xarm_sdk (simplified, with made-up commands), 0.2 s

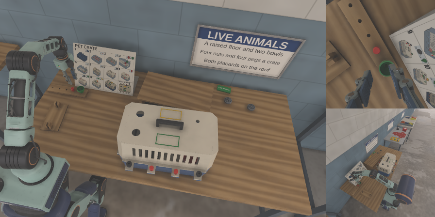R 631 115 153, 1 -1 -100, 97 -25 1, 37. Base. Camera -222 -567 1192, 58 6 -81, 17 -98 5
arm.set_servo_cartesian([631.1, 115.4, 152.8, 179.6, 0.3, 75.4])
arm.set_gripper_position(231)
base.move(0.0, 0.0, 0.0)

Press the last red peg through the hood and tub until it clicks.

arm.set_servo_cartesian([637.5, 142.2, 145.8, 179.4, 0.0, 75.2])
base.move(0.0, -0.1, 0.0)
